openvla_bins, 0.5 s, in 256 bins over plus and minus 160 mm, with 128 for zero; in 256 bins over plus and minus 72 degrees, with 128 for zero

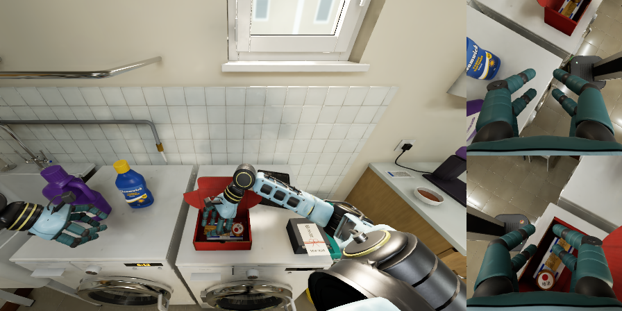R -74 245 531, -50 83 26, -51 -52 68, 25, tips 19 -21 131, 19 20 131, -19 20 131, -19 -20 131. L -412 214 472, 49 47 73, 51 52 -68, 25, tips 19 21 131, 19 -21 131, -19 -21 131, -19 21 131. Base. Camera 675, 0 -80 -61

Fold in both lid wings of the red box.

129 128 128 128 128 128 58 128 128 128 128 128 128 128 128 128 128 128 128 129 128 128 128 128 128 56 128 128 128 128 128 128 128 128 128 128 128 128 124 140 121
